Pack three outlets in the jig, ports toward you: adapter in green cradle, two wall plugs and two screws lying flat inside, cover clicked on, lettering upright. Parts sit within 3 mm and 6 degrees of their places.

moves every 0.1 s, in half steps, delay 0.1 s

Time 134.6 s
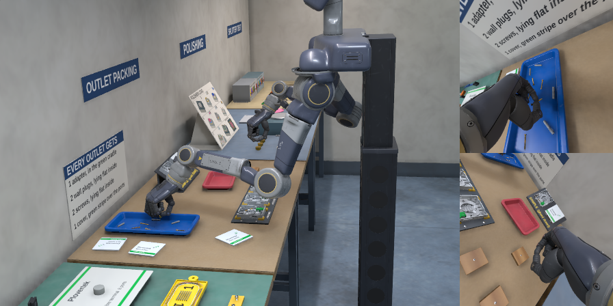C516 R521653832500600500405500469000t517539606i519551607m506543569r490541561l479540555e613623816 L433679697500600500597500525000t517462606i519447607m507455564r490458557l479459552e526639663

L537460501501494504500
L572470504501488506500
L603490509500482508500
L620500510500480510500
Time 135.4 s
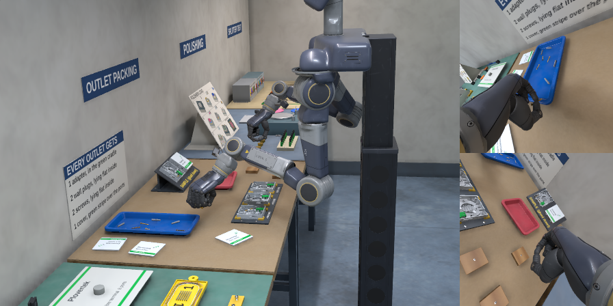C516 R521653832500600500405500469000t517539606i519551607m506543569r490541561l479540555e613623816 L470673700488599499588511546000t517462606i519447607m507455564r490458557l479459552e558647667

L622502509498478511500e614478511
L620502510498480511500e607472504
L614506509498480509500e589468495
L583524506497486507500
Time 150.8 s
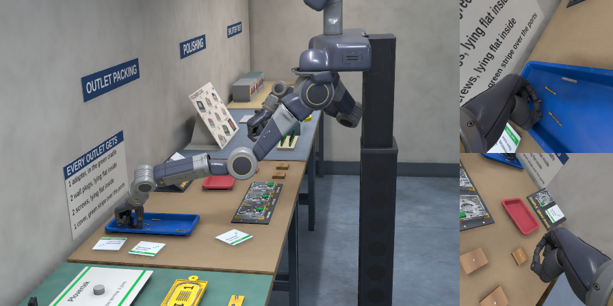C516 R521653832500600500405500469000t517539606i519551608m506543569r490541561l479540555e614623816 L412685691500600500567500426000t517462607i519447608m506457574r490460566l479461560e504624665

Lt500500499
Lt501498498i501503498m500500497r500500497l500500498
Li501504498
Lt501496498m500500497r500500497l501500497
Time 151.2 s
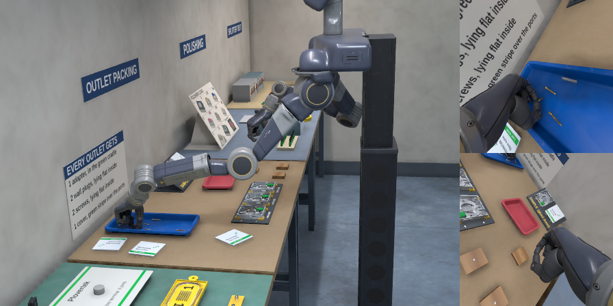C516 R521653832500600500405500469000t517539606i519551608m506543569r490541561l479540555e614623816 L412685691500600500567500426000t518462606i519447608m506457573r490460566l479461559e504624665

Lt500496498m500500497r500500497
Lm500500497r500500497l501499497
Lm500500497r500500497
hold
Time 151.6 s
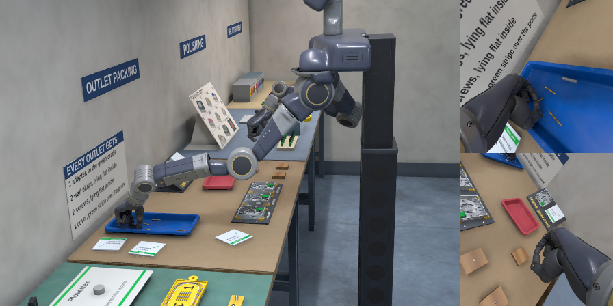C516 R521653832500600500405500469000t517539606i519551608m506543569r490541561l479540555e614623816 L412685691500600500567500426000t518462606i519448608m506457569r490460561l479460555e504624665

Lm500500497r500499498l500500498
L504500497
L504494497
L504482499m500499499r499499498l500499499
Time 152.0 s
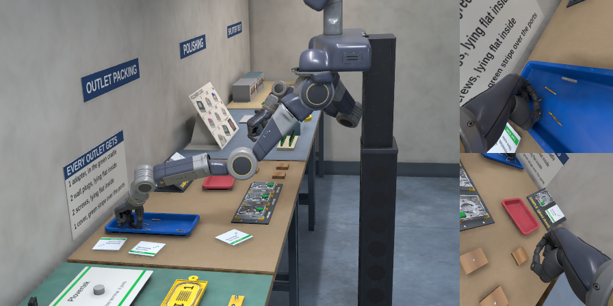C516 R521653832500600500405500469000t517539606i519551608m506543569r490541561l479540555e614623816 L413685691500600500567500426000t518462606i519448608m506457566r491459559l479460553e504624665

L502468500
L502462498
L502474498
hold
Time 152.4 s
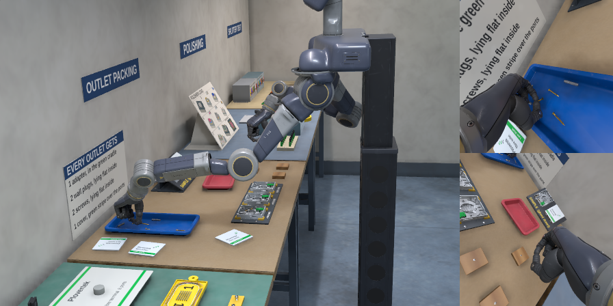C516 R521653832500600500405500469000t517539606i519551608m506543569r490541561l479540555e614623816 L413680691500600500567500426000t518462606i519448608m506456565r490458557l479459552e504624665

hold
L516478507500502500500
L534458518502504502500
L566470534504506501500
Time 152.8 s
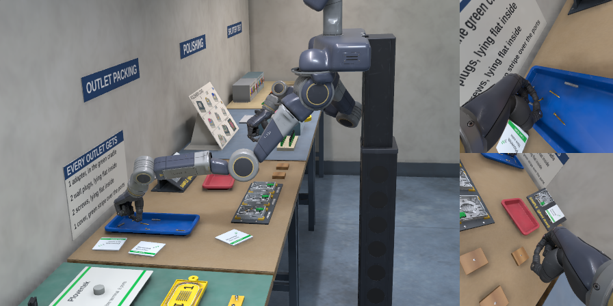C516 R521653832500600500405500469000t517539606i519551608m506543569r490541561l479540555e614623816 L414677692500600500567500426000t518462606i519448608m506456565r490458557l479459552e505625664

L595490551506506501500
L607500561507508503500
L607500561507508503500
L607502561508508500500
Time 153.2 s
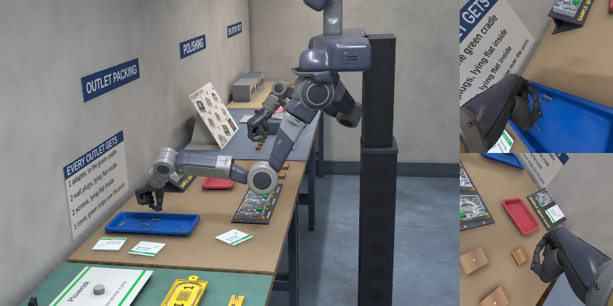C516 R521653832500600500405500469000t517539606i519551608m506543569r490541561l479540555e614623816 L434673704497600504563505422000t518462606i519448608m506456565r490458557l479459552e526640667

L607502559508510498500
L607500559506510501500t501497499i501504497r500499500
L605500559506508501500
L605500559508508500500
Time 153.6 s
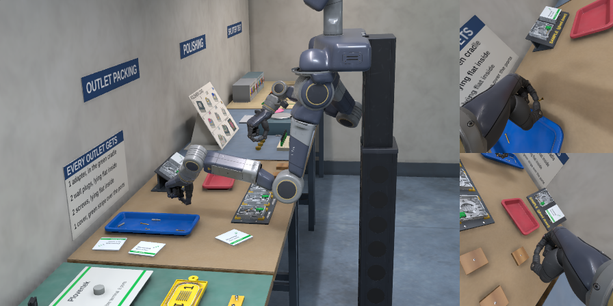C516 R521653832500600500405500469000t517539606i519551608m506543569r490541561l479540555e613623816 L458673717497599510557510419000t518462606i520448608m506456565r490458557l479459552e545646669

L605500559508508500500
L607500557508508500500
L607500557506510501500
L605500559506510501500
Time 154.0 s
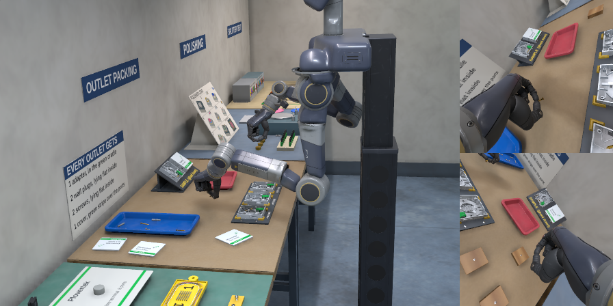C516 R521653832500600500405500469000t517539606i519551608m506543569r490541561l479540555e613623816 L478673729497599515553514416000t518462606i520448607m506456565r490457557l479459552e559647669

L605502559508508500500
L605502557508508498500
L600504554506508499500e559486487
L575520539506506501500
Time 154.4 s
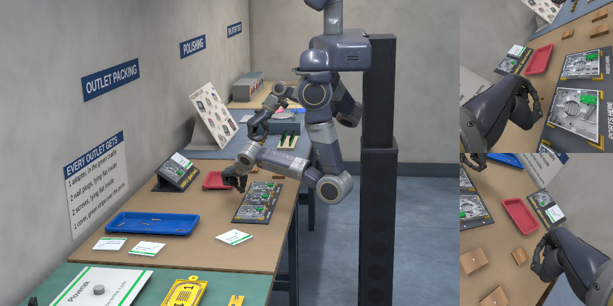C516 R521653832500600500405500469000t517539606i519551608m506543569r490541561l479540555e613623816 L501673743498598520547518414000t518462606i520448607m506456565r490457557l479459552e574645666

L543538522504504501500
L520538508
L504526499
L500514498
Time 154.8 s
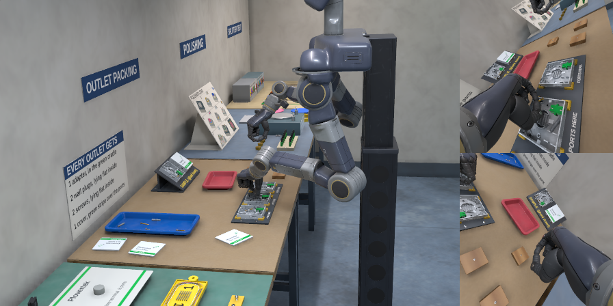C516 R521653832500600500405500469000t517539606i519551608m506543569r490541561l479540555e613623816 L513680749498597522544521413000t518462606i520448607m506456565r490457557l479459552e582643665

hold
L502500498
hold
hold
hold
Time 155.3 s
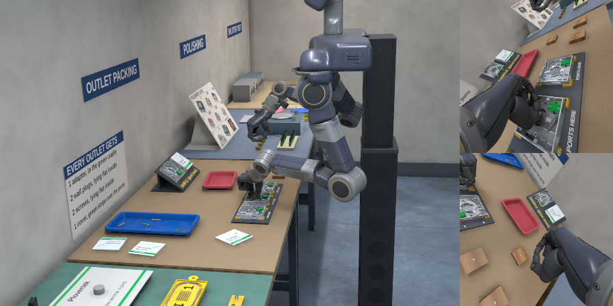C516 R521653832500600500405500469000t517539606i519551608m506543569r490541561l479540555e613623816 L512681749498597522544521413000t518462606i520448607m506456565r490457557l479459552e582643665

L500498498
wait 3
Lt500499500i500502499
Lt500500499i500501500
Lt500502500i500498500
Lt500503500i500497500
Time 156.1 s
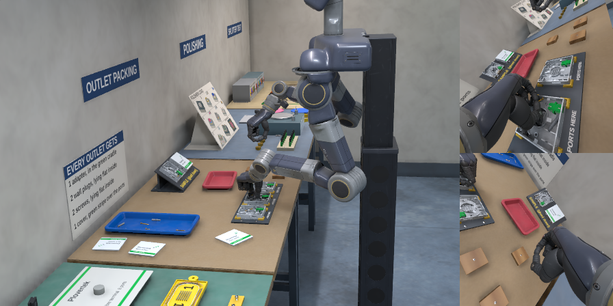C516 R521653832500600500405500469000t517539606i519551608m506543569r490541561l479540555e613623816 L512681749498597522544521413000t518462606i520448608m506456565r490457557l479459552e582643665

Lt500504500i500495500
Li499494500m500501504r500500502l500501503
Li499495500m500500506r500503504
Lm500500506
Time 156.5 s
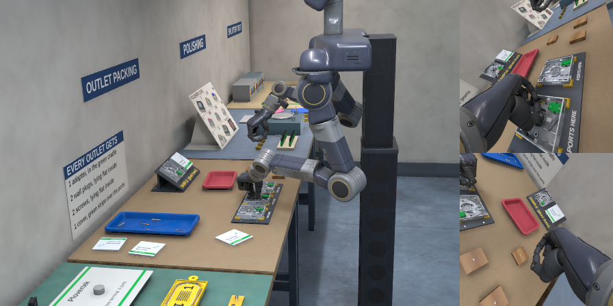C516 R521653832500600500405500469000t517539606i519551608m506543569r490541561l479540555e613623816 L512681749498597522544521413001t518466606i520443607m506456566r490457558l479459553e582643665

L500484498i499497501r500501504l500500502
L498456498r500500502
L477450484498488500500t499508502i498491500m500500502r500500502l500500502
L440470463496468499500t499509501r500500502
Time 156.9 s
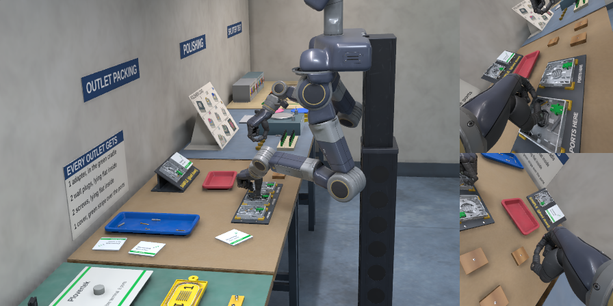C516 R521653832500600500405500469000t517539606i519551608m506543569r490541561l479540555e613623816 L511675749498597522545521413004t518467606i518439608m506456572r490460563l478460556e580643665

L413490450493456497500r500500502l501500502
L404498443493454497500t500503499m500500501r500500502
L402500444493454497500i500499500
L402500444493452497500l500501501
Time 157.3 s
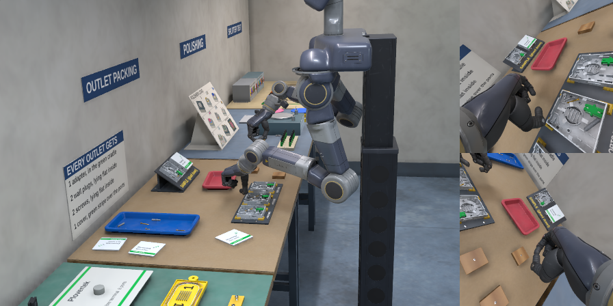C516 R521653832500600500405500469000t517539606i519551608m506543569r490541561l479540555e613623816 L495673739494598517568517428016t517475607i517431608m506456573r490460565l479460558e576645667

L402500444493452497500m500500501
L404500445493452497500
L404500445495452497500
L404500443495452497500
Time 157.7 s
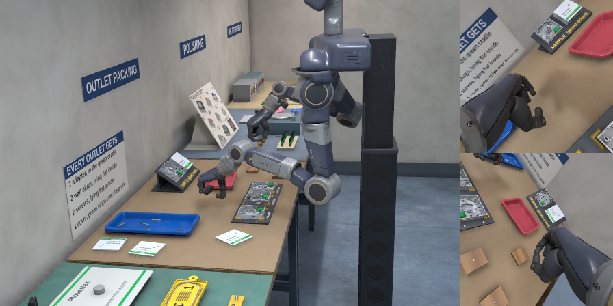C516 R521653832500600500405500469000t517539606i519551608m506543569r490541561l479540555e613623816 L473674727492599509589511457017t517475606i517431608m506456574r490460566l478461559e562647668

L402500444495452495500
L402498446497452494500
L404498445497452494500
L404500443497454494500
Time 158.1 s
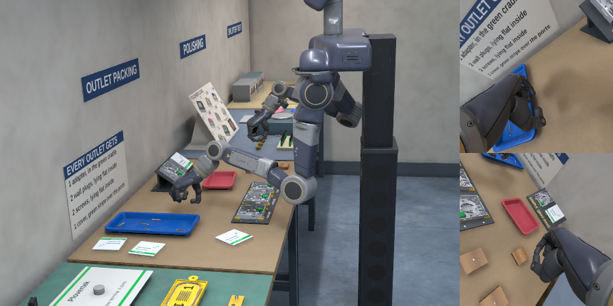C516 R521653832500600500405500469000t517539606i519551608m506543569r490541561l479540555e613623816 L451674715494600504599506492017t517475606i517431608m506456574r490460566l478461559e543645669

L404500445499454494500
L406498445499454496500
L420498452499460496500
L440498463499470496500e438464506
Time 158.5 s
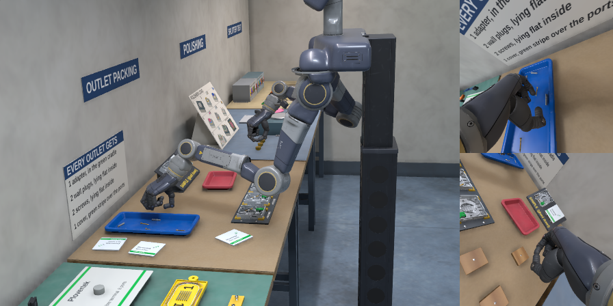C516 R521653832500600500405500469000t517539606i519551608m506543569r490541561l479540555e613623816 L429674703498600501596502527017t517475606i517431608m506456574r490460566l478461559e524639671

L465498478500482498500
L488498488
hold
hold
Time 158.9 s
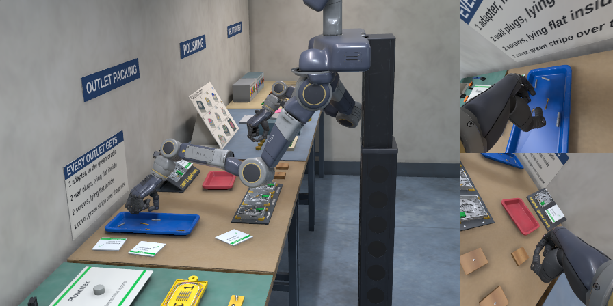C516 R521653832500600500405500469000t517539606i519551608m506543569r490541561l479540555e614623816 L420674698500600500591500541017t517475606i517431608m506456574r490460566l478461559e515633672

hold
L500522502500494500500t500499500i500501500
L499542504500488500500
L498544502500490500500
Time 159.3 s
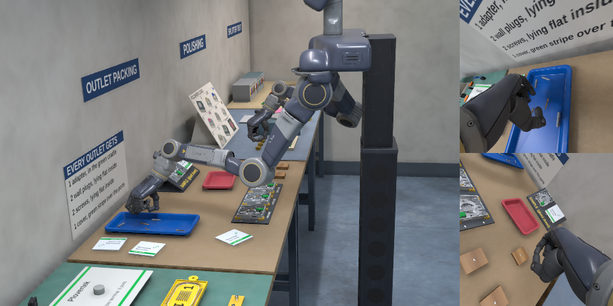C516 R521653832500600500405500469000t517539606i519551608m506543569r490541561l479540555e614623816 L420678698500600500590500544016t517475606i517431608m506456574r490460566l478461559e514633674

L500536500500494502500
L502528500
L504518497
L502508498
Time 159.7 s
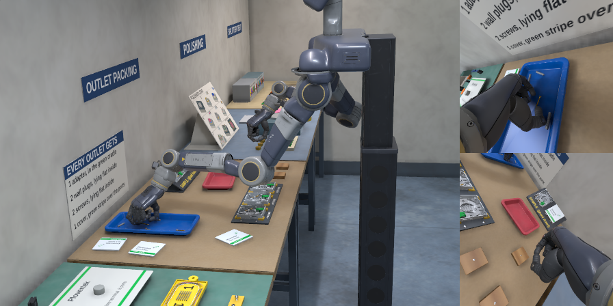C516 R521653832500600500405500469000t517539606i519551608m506543569r490541561l479540555e614623816 L420685699500600500588500547016t517475606i517431608m506456574r490460566l478461559e514633674

hold
hold
Lt500497500i500504500
L502502498500500498500t500496500
Li500504500
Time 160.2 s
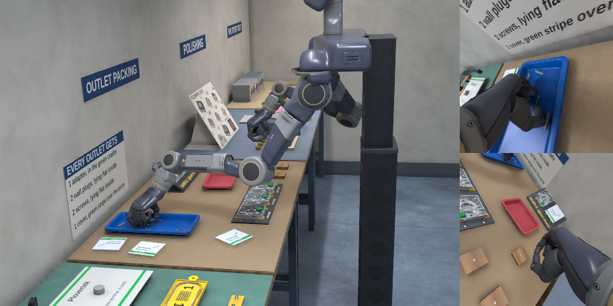C516 R521653832500600500405500469000t517539606i519551608m506543569r490541561l479540555e613623816 L420685698499600500588501547013t517473606i517434607m506456574r490460566l478461559e514633675

Lt500497501i500504501
Lt500498500i500504501
Lt500498500i500504501
Lt500497500i500505500
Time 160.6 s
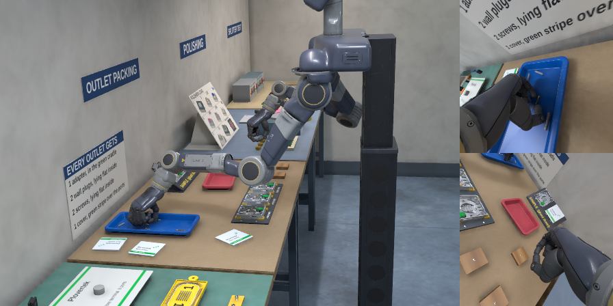C516 R521653832500600500405500469000t517539606i519551608m506543569r490541561l479540555e613623816 L420685699500600500588500547008t517470606i518438607m506456574r490460566l478461559e514633675

Lt500497500
Lt500497500i500505500
Lt500497500i500504501
Lt500497500i500504501
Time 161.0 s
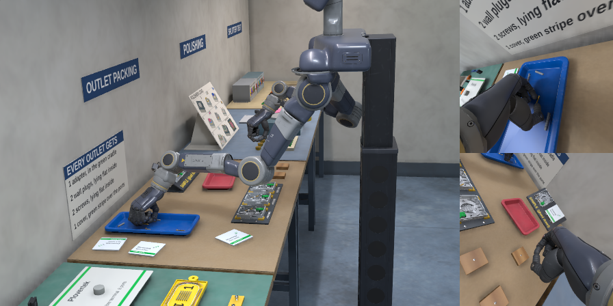C516 R521653832500600500405500469000t517539606i519551608m506543569r490541561l479540555e613623816 L420685698500600500588500547002t517467606i518443607m506456574r490460566l478461559e514633675

Lt500497500i500504500
Lt500497500i500504500
Lt500497500
Lt500501500i500500501
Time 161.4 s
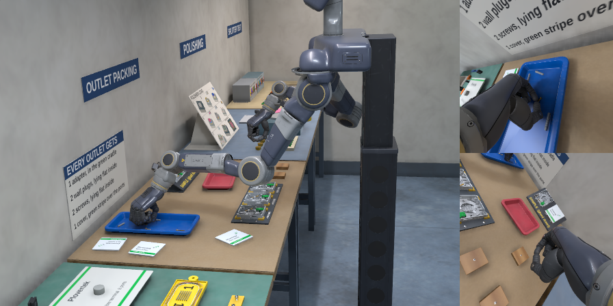C516 R521653832500600500405500469000t517539606i519551608m506543569r490541561l479540555e613623816 L420685698500600500588500547000t517463607i519447607m506456574r490460566l478461559e514633675

Lt501499498i501502499m500500499
Lt501497498i501503498m500500497r500500497l501499497
hold
L504502499i500503499m500500497r500500497
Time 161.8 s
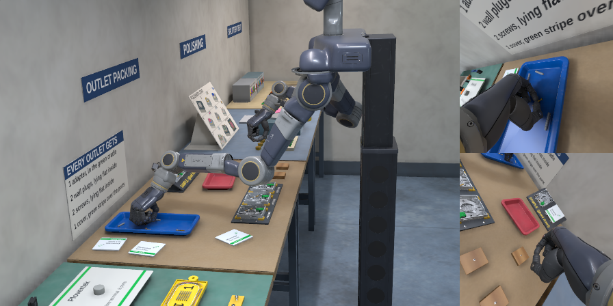C516 R521653832500600500405500469000t517539606i519551608m506543569r490541561l479540555e613623816 L420685698500600500588500547000t518463606i520448607m506456573r490460565l479461558e514633675

Lm500500497r500500497l500500498
Lm500500497l500500498
Lm500500497r500500497l500500498
Lm500500497l500499498
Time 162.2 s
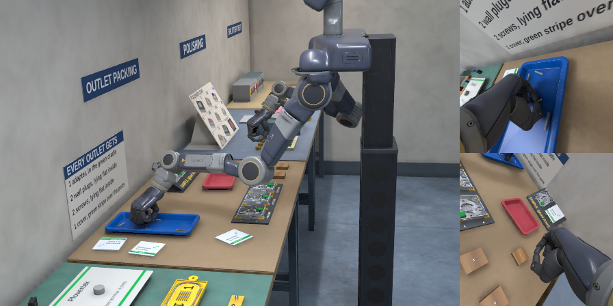C516 R521653832500600500405500469000t517539606i519551608m506543569r490541561l479540555e614623816 L420685699500600500588500547000t518463606i519448607m507456569r490460561l479460555e514633675

L504500497
L504494497m500500497r500499498l500499498
L504482497
L502468498
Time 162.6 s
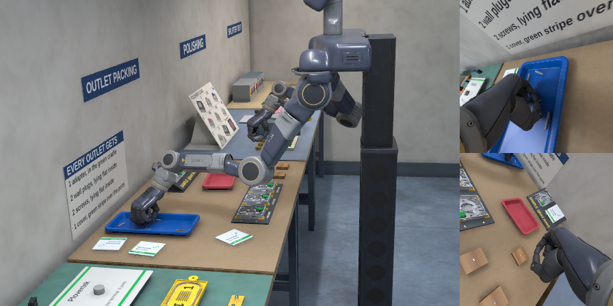C516 R521653832500600500405500469000t517539606i519551608m506543569r490541561l479540555e614623816 L420685699500600500588500547000t518463606i519448608m507456566r490460559l478459553e514633675

L502462498t500496499i501504498r500498499
L502474498
hold
hold
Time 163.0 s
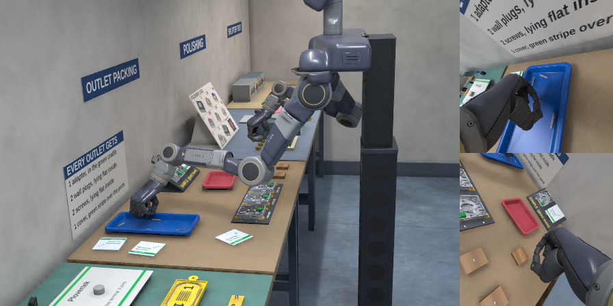C516 R521653832500600500405500469000t517539606i519551608m506543569r490541561l479540555e614623816 L420679698500600500588500547000t518462606i520448608m507456564r490458557l478459552e514633674

L513478504500500502500
L533460512500498502500
L568470524499496504500
L597490536499494506500
